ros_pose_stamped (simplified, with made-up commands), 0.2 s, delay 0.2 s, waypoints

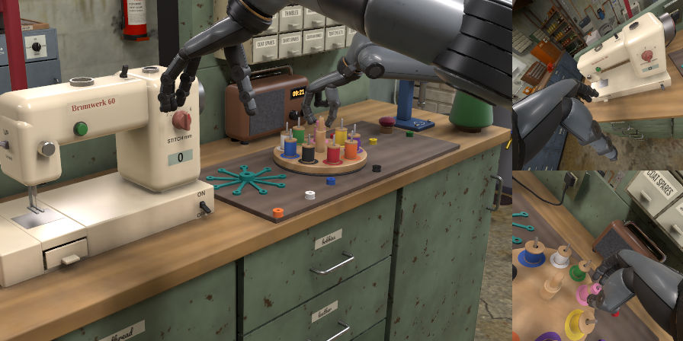R 662 -322 92, 3 -1 -100, 100 -4 3, 29, tips 17 24 123, 26 70 124, 6 70 124, -13 40 66. L 529 355 295, 0 0 -100, -98 -21 0, 96, tips 17 13 122, 29 -106 123, 6 -107 125, -18 -107 121. Camera -10 1158 538, 47 -81 -34, -86 -50 1
right_pose: {position: {x: 0.6621, y: -0.3217, z: 0.0923}, orientation: {x: 0.721, y: 0.692, z: 0.006, w: 0.012}}
right_gripper: {position: 0.0294}
right_thumb: {thumb_x: 0.0167, thumb_y: 0.0240, thumb_z: 0.1233}
right_index: {index_x: 0.0256, index_y: 0.0697, index_z: 0.1243}
right_middle: {middle_x: 0.0056, middle_y: 0.0701, middle_z: 0.1245}
right_ring: {ring_x: -0.0131, ring_y: 0.0403, ring_z: 0.0664}
left_pose: {position: {x: 0.5286, y: 0.3553, z: 0.2955}, orientation: {x: -0.777, y: 0.629, z: -0.001, w: 0.002}}
left_gripper: {position: 0.0960}
left_thumb: {thumb_x: 0.0169, thumb_y: 0.0126, thumb_z: 0.1220}
left_index: {index_x: 0.0291, index_y: -0.1060, index_z: 0.1235}
left_middle: {middle_x: 0.0056, middle_y: -0.1069, middle_z: 0.1246}
left_ring: {ring_x: -0.0180, ring_y: -0.1070, ring_z: 0.1210}

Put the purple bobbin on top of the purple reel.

right_pose: {position: {x: 0.6510, y: -0.3362, z: 0.1247}, orientation: {x: 0.719, y: 0.695, z: 0.007, w: 0.014}}
right_gripper: {position: 0.0291}
right_thumb: {thumb_x: 0.0169, thumb_y: 0.0243, thumb_z: 0.1233}
right_index: {index_x: 0.0259, index_y: 0.0698, index_z: 0.1243}
right_middle: {middle_x: 0.0056, middle_y: 0.0693, middle_z: 0.1244}
right_ring: {ring_x: -0.0133, ring_y: 0.0398, ring_z: 0.0664}
left_pose: {position: {x: 0.5284, y: 0.3551, z: 0.2956}, orientation: {x: -0.774, y: 0.633, z: 0.001, w: 0.004}}
